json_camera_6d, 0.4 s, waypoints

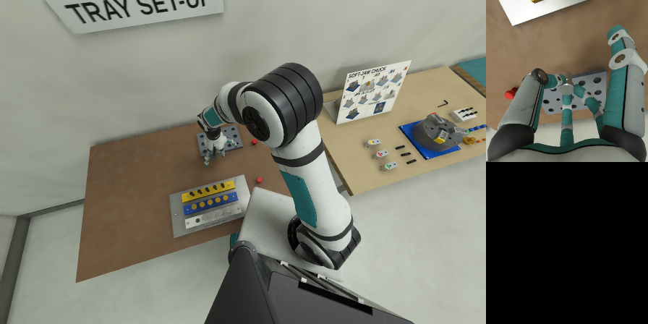R -127 -57 838, 0 40 91, -61 -72 32, 19, tips 0 -16 145, 91 -30 144, 10 14 145, -11 15 145, -89 -29 145. Base. Head 18 66. Camera 875, 0 -41 -91
{"arm": {"position": [-0.127, -0.057, 0.838], "rotation": [-0.792, 0.559, -0.245, -0.610, -0.724, 0.322], "gripper": 0.019, "thumb": [0.000, -0.016, 0.145], "index": [0.091, -0.030, 0.144], "middle": [0.010, 0.014, 0.145], "ring": [-0.011, 0.015, 0.145], "little": [-0.089, -0.029, 0.145]}, "base": [0.000, 0.000, 0.000], "head": [0.307, 1.147]}

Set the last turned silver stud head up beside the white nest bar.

{"arm": {"position": [-0.157, 0.035, 0.795], "rotation": [-0.722, 0.629, -0.287, -0.692, -0.658, 0.298], "gripper": 0.004, "thumb": [0.000, 0.003, 0.131], "index": [0.089, -0.029, 0.145], "middle": [-0.001, -0.001, 0.134], "ring": [0.001, -0.001, 0.133], "little": [-0.089, -0.029, 0.146]}, "base": [0.000, 0.000, 0.000], "head": [0.306, 1.147]}
